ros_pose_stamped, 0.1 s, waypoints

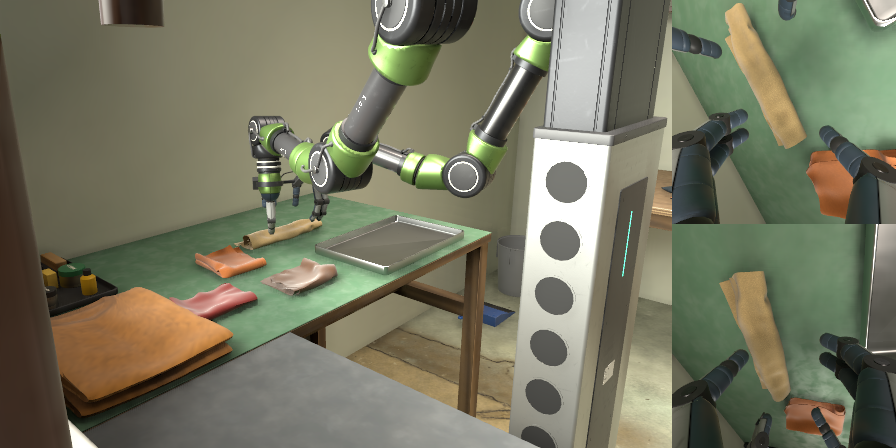R 679 -85 89, 23 8 -97, -97 12 -22, 78, tips 0 -48 146, 12 47 147, -12 47 147. L 688 35 94, 39 -30 -87, -69 53 -49, 78, tips 0 48 145, 12 -47 147, -12 -47 147. Base. Camera -462 975 534, 66 -68 -30, -72 -69 -1
right_pose: {position: {x: 0.6792, y: -0.0845, z: 0.0894}, orientation: {x: -0.662, y: 0.740, z: -0.047, w: 0.112}}
right_gripper: {position: 0.0781}
right_thumb: {thumb_x: 0.0000, thumb_y: -0.0483, thumb_z: 0.1459}
right_index: {index_x: 0.0115, index_y: 0.0469, index_z: 0.1469}
right_middle: {middle_x: -0.0115, middle_y: 0.0468, middle_z: 0.1466}
left_pose: {position: {x: 0.6884, y: 0.0351, z: 0.0944}, orientation: {x: -0.427, y: 0.867, z: -0.229, w: 0.114}}
left_gripper: {position: 0.0781}
left_thumb: {thumb_x: 0.0000, thumb_y: 0.0483, thumb_z: 0.1454}
left_index: {index_x: 0.0115, index_y: -0.0472, index_z: 0.1467}
left_middle: {middle_x: -0.0115, middle_y: -0.0466, middle_z: 0.1467}
base: {forward: 0.0000, left: 0.0000, turn_left: 0.000}

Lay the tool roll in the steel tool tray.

right_pose: {position: {x: 0.6872, y: -0.0988, z: 0.0908}, orientation: {x: -0.663, y: 0.740, z: -0.047, w: 0.104}}
right_gripper: {position: 0.0797}
right_thumb: {thumb_x: 0.0000, thumb_y: -0.0491, thumb_z: 0.1459}
right_index: {index_x: 0.0115, index_y: 0.0479, index_z: 0.1468}
right_middle: {middle_x: -0.0115, middle_y: 0.0478, middle_z: 0.1465}
left_pose: {position: {x: 0.6845, y: 0.0501, z: 0.0981}, orientation: {x: -0.357, y: 0.907, z: -0.172, w: 0.141}}
left_gripper: {position: 0.0797}
left_thumb: {thumb_x: 0.0000, thumb_y: 0.0489, thumb_z: 0.1454}
left_index: {index_x: 0.0115, index_y: -0.0478, index_z: 0.1466}
left_middle: {middle_x: -0.0115, middle_y: -0.0475, middle_z: 0.1466}
base: {forward: -0.0004, left: -0.0001, turn_left: 0.000}
